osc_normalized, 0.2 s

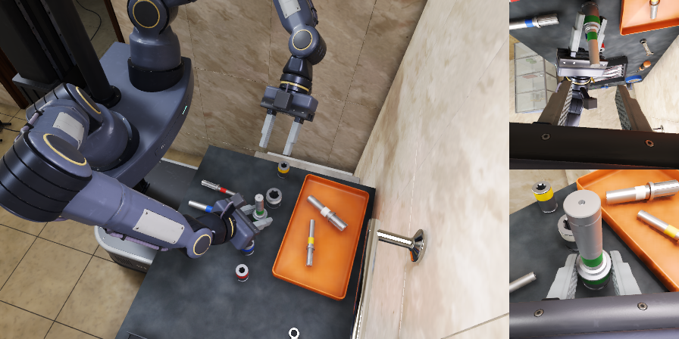R 484 -184 48, 46 67 -59, 83 -55 3, 35. L 485 -89 206, -6 -79 -61, 96 -22 20, 49. Camera 587 -566 844, -17 53 -83, 95 31 0

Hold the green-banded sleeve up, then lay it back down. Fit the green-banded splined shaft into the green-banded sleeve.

[0.002, -0.014, -0.065, -0.006, 0.037, -0.017, 1.00, 0.006, 0.020, 0.018, 0.000, 0.000, 0.000, 0.10]
